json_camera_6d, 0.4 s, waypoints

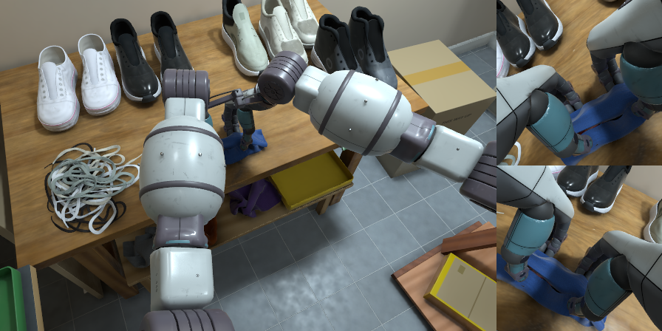R -26 -75 897, -9 76 64, -51 -59 63, 41, tips 21 28 153, 30 88 154, 6 90 154. L -115 -45 874, 11 76 64, 36 57 -74, 49, tips 21 -22 153, 30 -91 155, 6 -93 154. Base. Camera 1495, 1 -56 -83
{"right": {"position": [-0.026, -0.075, 0.897], "rotation": [-0.856, 0.269, -0.441, -0.508, -0.593, 0.625], "gripper": 0.041, "thumb": [0.021, 0.028, 0.153], "index": [0.030, 0.088, 0.154], "middle": [0.006, 0.090, 0.154]}, "left": {"position": [-0.115, -0.045, 0.874], "rotation": [0.927, -0.312, 0.211, 0.359, 0.569, -0.740], "gripper": 0.049, "thumb": [0.021, -0.022, 0.153], "index": [0.030, -0.091, 0.155], "middle": [0.006, -0.093, 0.154]}, "base": [0.000, 0.000, 0.000]}

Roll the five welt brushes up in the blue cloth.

{"right": {"position": [-0.025, -0.076, 0.898], "rotation": [-0.857, 0.263, -0.444, -0.508, -0.579, 0.638], "gripper": 0.045, "thumb": [0.021, 0.023, 0.153], "index": [0.030, 0.091, 0.155], "middle": [0.006, 0.093, 0.154]}, "left": {"position": [-0.114, -0.044, 0.876], "rotation": [0.932, -0.293, 0.215, 0.355, 0.610, -0.709], "gripper": 0.048, "thumb": [0.021, -0.023, 0.153], "index": [0.030, -0.090, 0.155], "middle": [0.006, -0.093, 0.154]}, "base": [0.000, 0.000, 0.000]}
